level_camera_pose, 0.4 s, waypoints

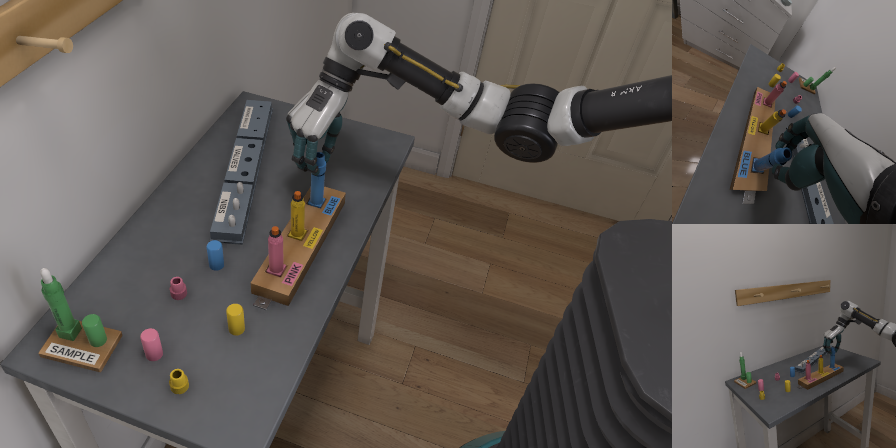R 5 710 860, 0 100 1, -64 1 -77, 19, tips 14 29 124, 24 64 125, 6 62 125, -9 40 59, -21 40 53. Base. Camera 833, 4 71 71, 100 -5 0
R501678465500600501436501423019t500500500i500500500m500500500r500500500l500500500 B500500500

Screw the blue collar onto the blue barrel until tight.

R502678465500600500400500500004t503513497i499494498m500493497r499501498l500501498
